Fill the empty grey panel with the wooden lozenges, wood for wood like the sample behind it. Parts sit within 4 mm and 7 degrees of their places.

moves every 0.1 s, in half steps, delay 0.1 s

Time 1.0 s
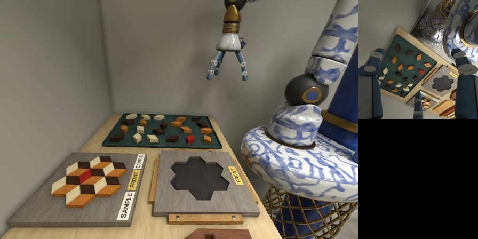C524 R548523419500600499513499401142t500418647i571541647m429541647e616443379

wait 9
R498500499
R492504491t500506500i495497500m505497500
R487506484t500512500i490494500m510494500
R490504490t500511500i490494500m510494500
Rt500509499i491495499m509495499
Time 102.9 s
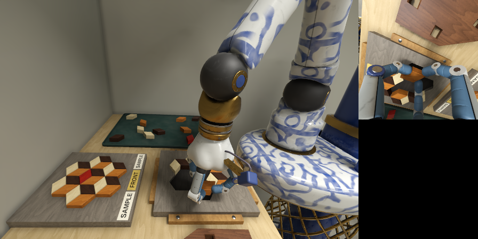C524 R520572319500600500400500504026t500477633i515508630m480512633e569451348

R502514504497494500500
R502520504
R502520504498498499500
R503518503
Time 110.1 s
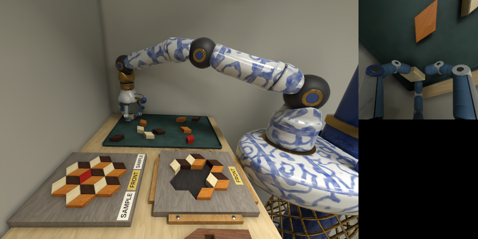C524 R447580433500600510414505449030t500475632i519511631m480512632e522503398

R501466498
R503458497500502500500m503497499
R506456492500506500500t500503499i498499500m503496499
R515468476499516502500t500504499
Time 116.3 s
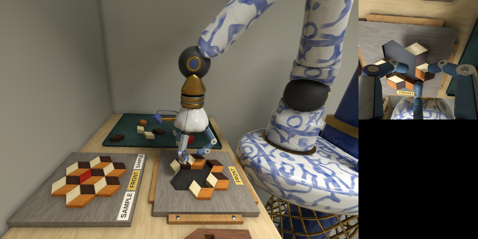C524 R513570355503600496542502591043t500470633i526515633m475514632e568450353

R497500621504502501500
R494500621504502501500
R495502620504502501500
R497508621504502501500
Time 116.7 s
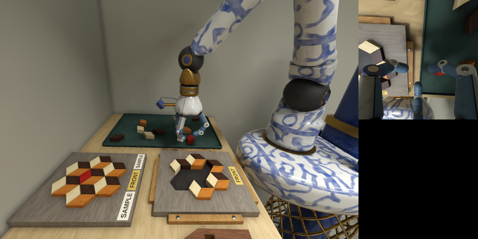C524 R512570378502600497543502590043t500470633i526515633m475514632e565450359

R496514613503502503500
R496518600503504503500e456522529
R498518578
R499514551
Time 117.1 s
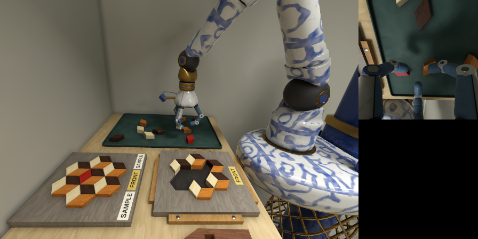C524 R511573403501600499545501589043t500470633i526515633m475514632e556454367

R498508527
R500504510
hold
hold
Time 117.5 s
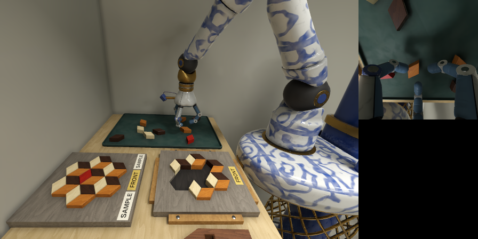C524 R511575411500600499545500589043t500470633i526515633m475514632e552456370

hold
R501512498
R503524500
R503526500
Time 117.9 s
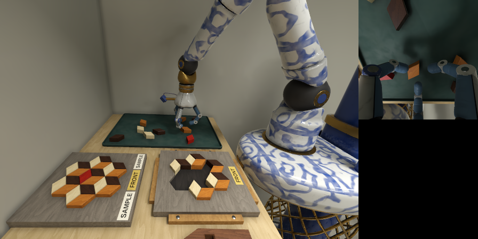C524 R511577411500600500546500589043t500470633i526515633m475514632e552456370

R501520498
R500510500
hold
R500500500
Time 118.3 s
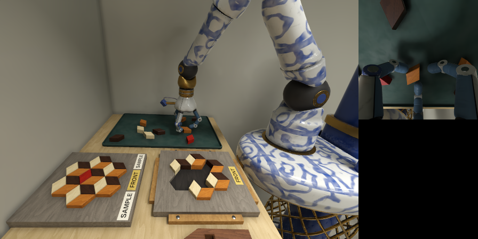C524 R511580411500600500546500589043t500470633i526515633m475514632e549458371

hold
Rt500504500i498499500m502499500
Rt500506500i496498500m504498500
Ri496498500
Rt500504500i496498500m504498500
Rt500503500i496498500m504498500
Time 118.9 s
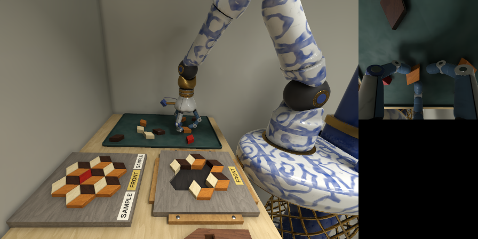C524 R511580411500600500546500589035t500475633i523513633m478513632e549458371

Ri496498500m504498500
Rt500499499i499499499m501499499
Rt500501498i497498498m503497498
R500498500
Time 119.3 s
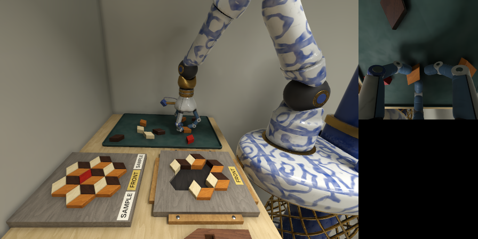C524 R511580411500600500546500589029t500477633i519511632m480512633e549458371

R500484500t500504498i496498498m504497498
R500466500t500504499m504496498
R500456497
R499456489501498498500
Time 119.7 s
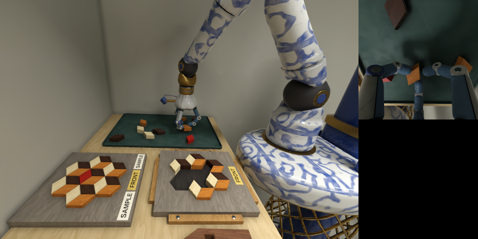C524 R511577411500600500546500589027t500477632i516509630m481513632e551456370

R497468466501490498500m503495498
R495482439500480500500
R494492410500468500500
R493498386500460500500
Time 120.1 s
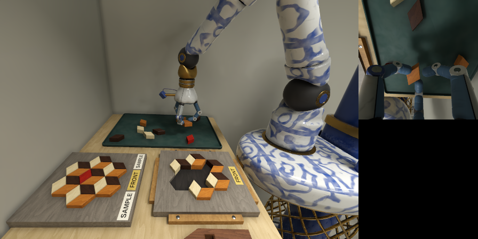C524 R511569401500600500535500594026t500477633i515509630m481512632e560452365

R491500372498456499500
R491502369498456499500
R492500367497456500500
R492500367497454500500
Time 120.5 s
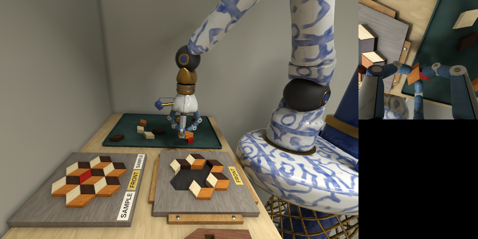C524 R509570376501600501507499600026t500477633i515509630m481512632e564451359

R492504367498454499500m503494498
R491508369500456500500
R491510382497460500500
R494512400497466500500
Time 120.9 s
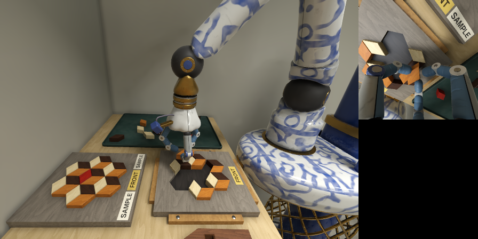C524 R507570347501600501472499596026t500477633i515509630m481512633e566452350

R497510428497476500500
R499506458497486500500
R498504480
R498502496500498500500
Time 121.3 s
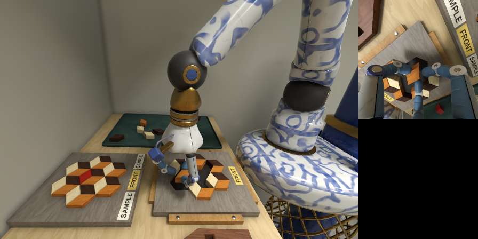C524 R507572330500600500454500589026t500477633i515509630m481512633e565455344

hold
hold
hold
hold
